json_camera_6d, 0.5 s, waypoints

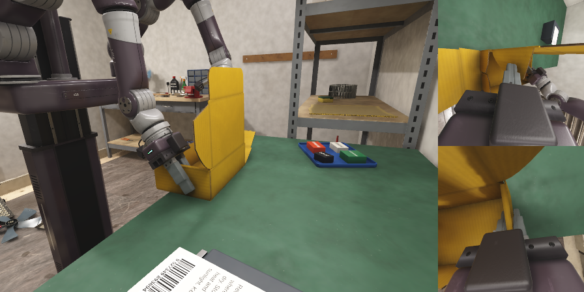R -65 89 526, 54 84 0, -42 27 -86, 13. L 31 -108 679, 12 86 -50, -48 -39 -79, 0. Base. Camera 1126, -2 -96 -29
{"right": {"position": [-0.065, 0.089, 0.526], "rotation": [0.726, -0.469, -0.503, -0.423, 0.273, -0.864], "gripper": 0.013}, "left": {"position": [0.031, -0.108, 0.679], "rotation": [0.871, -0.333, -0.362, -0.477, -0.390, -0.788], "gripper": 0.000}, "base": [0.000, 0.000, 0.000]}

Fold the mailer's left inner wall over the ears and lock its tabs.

{"right": {"position": [-0.064, 0.094, 0.528], "rotation": [0.714, -0.484, -0.506, -0.424, 0.276, -0.863], "gripper": 0.004}, "left": {"position": [0.050, -0.116, 0.792], "rotation": [0.871, -0.388, -0.301, -0.435, -0.328, -0.838], "gripper": 0.000}, "base": [0.000, 0.000, 0.000]}
